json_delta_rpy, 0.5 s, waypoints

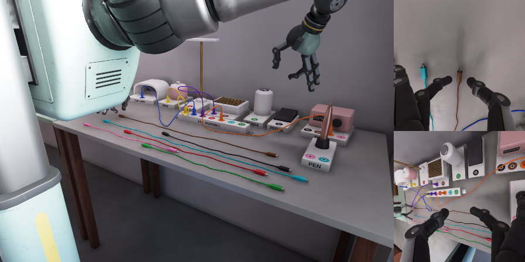R 580 -320 1048, 30 46 -84, 1 -88 -48, 40, tips 0 -30 145, 23 102 129, 0 28 146, -23 103 129. L 491 389 822, -1 0 -100, 100 0 -1, 28, tips 0 24 145, 23 -101 131, 0 -22 147, -23 -103 129. Base. Camera -255 -529 1180, 77 50 -39, 54 -84 -1

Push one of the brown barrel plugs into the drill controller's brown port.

{"right": {"position": {"x": -0.2, "y": -0.1, "z": -0.2}, "thumb": {"thumb_x": 0.0, "thumb_y": 0.3, "thumb_z": 0.0}, "index": {"index_x": 0.0, "index_y": 0.1, "index_z": -0.1}, "middle": {"middle_x": 0.0, "middle_y": 0.7, "middle_z": 0.2}, "ring": {"ring_x": 0.0, "ring_y": 0.3, "ring_z": -0.2}}, "left": {"position": {"x": -0.3, "y": -1.6, "z": -16.3}, "rotation": {"roll": 0.0, "pitch": 0.0, "yaw": -0.5}, "grip": 0.11, "thumb": {"thumb_x": 0.0, "thumb_y": -7.0, "thumb_z": -1.0}, "index": {"index_x": 0.0, "index_y": -0.5, "index_z": -0.5}, "middle": {"middle_x": 0.0, "middle_y": 11.0, "middle_z": -2.0}, "ring": {"ring_x": 0.0, "ring_y": 3.0, "ring_z": 2.0}}, "base": {"forward": 0.1, "left": 0.0, "turn_left": 0.0}}
